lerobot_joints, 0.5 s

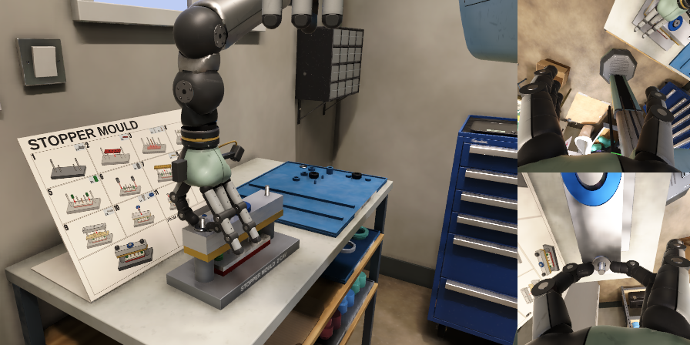R joints 85 -5 -113 65 -68 3 8, 540 53 120, 1 -1 -100, -90 44 -1, 21, tips 0 -23 129, 23 92 138, 0 16 130, -23 92 138. L joints 151 50 -125 136 -74 36 -100, 373 242 446, 0 0 -100, 0 -100 0, 126, tips 0 76 145, 23 -74 147, 0 -74 147, -23 -74 147. Torso joints 928. Base. Camera 355 640 418, 15 -94 -31, -99 -15 1
{"right_j1.pos": 84.7, "right_j2.pos": -4.8, "right_j3.pos": -113.1, "right_j4.pos": 65.4, "right_j5.pos": -67.5, "right_j6.pos": 3.4, "right_j7.pos": 8.5, "right_grip.pos": 16, "right_thumb_x.pos": 0.0, "right_thumb_y.pos": -22.6, "right_thumb_z.pos": 128.9, "right_index_x.pos": 23.0, "right_index_y.pos": 91.9, "right_index_z.pos": 138.0, "right_middle_x.pos": 0.0, "right_middle_y.pos": 15.8, "right_middle_z.pos": 129.9, "right_ring_x.pos": -23.0, "right_ring_y.pos": 91.8, "right_ring_z.pos": 138.1, "left_j1.pos": 151.2, "left_j2.pos": 49.5, "left_j3.pos": -125.3, "left_j4.pos": 136.1, "left_j5.pos": -73.9, "left_j6.pos": 35.7, "left_j7.pos": -100.4, "left_grip.pos": 100, "left_thumb_x.pos": 0.0, "left_thumb_y.pos": 75.7, "left_thumb_z.pos": 144.9, "left_index_x.pos": 23.0, "left_index_y.pos": -74.0, "left_index_z.pos": 146.6, "left_middle_x.pos": 0.0, "left_middle_y.pos": -74.0, "left_middle_z.pos": 146.6, "left_ring_x.pos": -23.0, "left_ring_y.pos": -74.0, "left_ring_z.pos": 146.6, "t1.pos": 927.8, "forward.pos": 0.0, "left.pos": 0.0, "turn_left.pos": 0.0}

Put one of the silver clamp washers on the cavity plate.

{"right_j1.pos": 84.7, "right_j2.pos": -4.7, "right_j3.pos": -113.0, "right_j4.pos": 65.5, "right_j5.pos": -67.5, "right_j6.pos": 3.4, "right_j7.pos": 8.6, "right_grip.pos": 18, "right_thumb_x.pos": 0.0, "right_thumb_y.pos": -23.6, "right_thumb_z.pos": 128.9, "right_index_x.pos": 23.0, "right_index_y.pos": 91.8, "right_index_z.pos": 138.4, "right_middle_x.pos": 0.0, "right_middle_y.pos": 16.9, "right_middle_z.pos": 130.0, "right_ring_x.pos": -23.0, "right_ring_y.pos": 91.7, "right_ring_z.pos": 138.5, "left_j1.pos": 151.2, "left_j2.pos": 49.6, "left_j3.pos": -125.3, "left_j4.pos": 136.1, "left_j5.pos": -73.9, "left_j6.pos": 35.7, "left_j7.pos": -100.4, "left_grip.pos": 100, "left_thumb_x.pos": 0.0, "left_thumb_y.pos": 75.7, "left_thumb_z.pos": 144.9, "left_index_x.pos": 23.0, "left_index_y.pos": -74.0, "left_index_z.pos": 146.6, "left_middle_x.pos": 0.0, "left_middle_y.pos": -74.0, "left_middle_z.pos": 146.6, "left_ring_x.pos": -23.0, "left_ring_y.pos": -74.0, "left_ring_z.pos": 146.6, "t1.pos": 927.8, "forward.pos": 0.1, "left.pos": 0.2, "turn_left.pos": 0.0}
